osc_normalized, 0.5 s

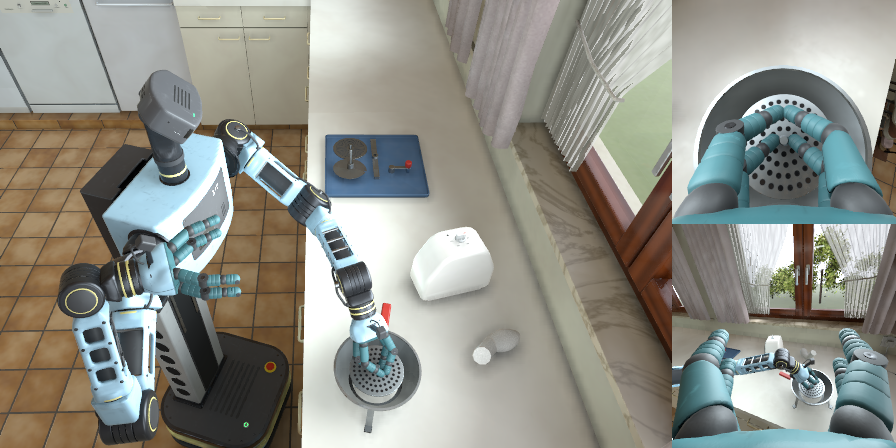R 312 -257 1464, 77 63 -7, 63 -77 -7, 112, tips 19 -66 131, 19 66 131, -19 66 131, -19 -66 131. L 599 -171 1059, 44 -47 -76, -74 -67 -1, 0, tips 19 6 131, 19 -7 130, -19 -12 131, -19 12 131. Base. Camera 646 -721 2124, -19 66 -73, 96 29 1

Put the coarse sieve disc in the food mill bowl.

[0.000, 0.000, 0.000, 0.000, 0.000, 0.000, -1.00, 0.000, 0.000, 0.000, 0.000, 0.000, 0.000, 0.000, 0.000, 0.000, 0.000, 0.000, 0.000, 0.001, 0.004, -0.247, -0.005, -0.002, 0.000, 1.00, 0.000, 0.000, 0.000, 0.000, 0.000, 0.000, 0.000, 0.000, 0.000, 0.000, 0.000, 0.000, 0.000, 0.000, 0.000]
